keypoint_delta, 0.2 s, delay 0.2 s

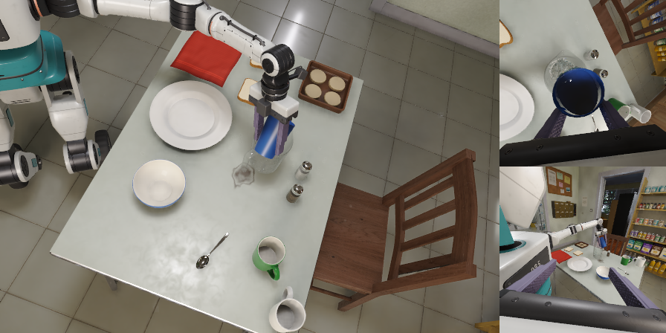R -564 696 496, 89 30 34, 33 8 -94, 128. L 207 932 538, 11 95 -29, 67 -29 -68, 68. Camera 1134, 15 89 44, 99 -16 0

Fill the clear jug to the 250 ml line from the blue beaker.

R500500500 L505511510480485471481490456
